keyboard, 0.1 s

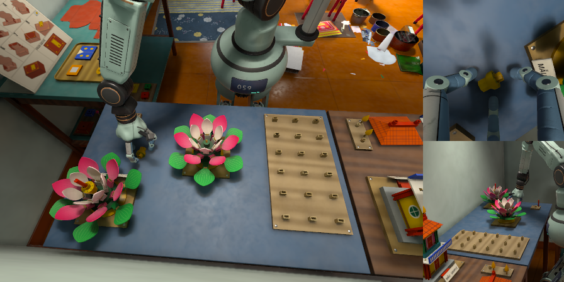R -269 634 332, -1 97 -26, -90 -13 -42, 61, tips 0 -38 147, 33 19 147, -34 19 147. Base. Camera 652, -1 86 51, 100 1 0

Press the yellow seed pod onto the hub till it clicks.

> f1 x21 thumb 0 6 0 index -5 -3 0 middle 5 -3 0
